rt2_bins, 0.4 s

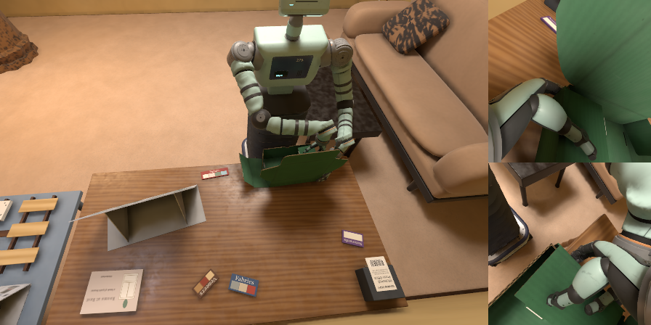R 401 100 831, 3 -53 -85, -4 85 -53, 65, tips 13 0 104, 18 76 105, 3 79 105. L 499 100 827, 9 -96 -28, -84 -22 50, 81, tips 12 15 100, 18 -89 104, 3 -90 105. Base. Camera 1025 -322 1769, -54 7 -84, 10 99 2

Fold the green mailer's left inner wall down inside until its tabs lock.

0 128 130 121 152 130 128 61 128 128 128 128 130 128 128 123 128 128 128 128 128 128 128 0 128 128 128 128 128 128 128 128 128 128 128 128
